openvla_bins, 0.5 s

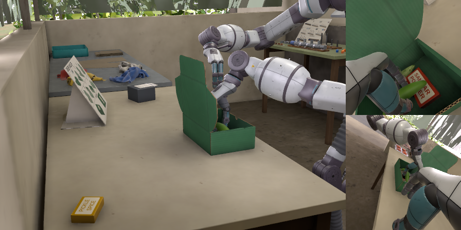R 201 -144 1743, 2 99 10, -2 11 -99, 68, tips 22 13 153, 30 102 155, 6 102 155. L 165 42 1452, 12 97 20, 96 -17 23, 27, tips 22 -25 153, 30 -73 155, 5 -72 154. Base. Camera 1285, -3 -96 -28

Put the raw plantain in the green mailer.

128 128 128 128 128 128 147 128 128 128 128 128 128 128 128 128 128 128 128 128 128 128 117 128 135 128 128 113 128 128 112 129 128 128 128
